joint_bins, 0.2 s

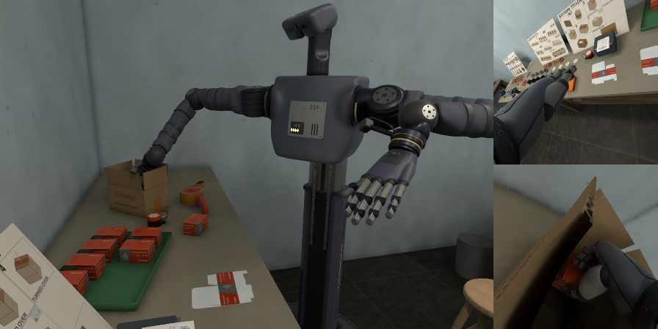R joints 82 100 -123 101 30 -69 113, 262 -691 865, -16 -18 -97, 13 -98 17, 40, tips 15 20 124, 20 75 125, 4 74 125, -12 72 122, -28 73 109. L joints 44 86 -43 134 64 -61 41, 440 302 1062, 5 -1 -100, -98 21 -5, 29, tips 56 -104 74, 27 -144 97, 5 -153 102, -17 -145 97, -40 -124 84. Torso joints 749. Base. Camera 1092 430 1320, -80 -54 -25, -56 83 1

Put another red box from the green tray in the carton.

129 135 136 138 128 119 121 212 128 109 128 129 145 129 128 145 129 128 148 128 128 147 124 128 129 128 128 128 129 128 79 128 128 128 128 128 128 128 128 128 128 128 128 128 128 128 128 128 128 128
